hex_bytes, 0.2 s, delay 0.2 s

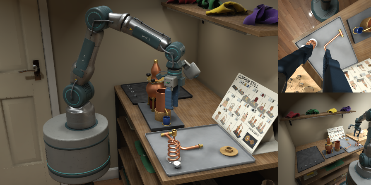R 149 582 1357, 0 100 3, 53 -2 85, 36. Base. Camera 825, -1 36 93, 100 2 0

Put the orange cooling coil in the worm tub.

75D70192080080080099F800800800
